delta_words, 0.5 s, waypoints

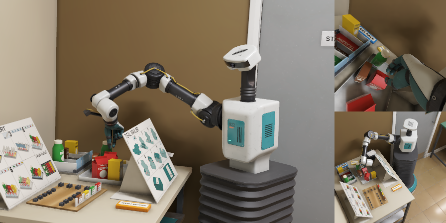R -239 471 2072, 1 100 7, 14 -7 99, 13, tips 15 32 124, 23 60 125, 6 60 125, -10 40 66, -21 39 60. Base. Camera 1470, 1 14 99, 100 -5 0

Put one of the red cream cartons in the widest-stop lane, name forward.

R down 30 tipright 1 close 1t500500500i500501500m501500500r500500500l501500500 B500500500
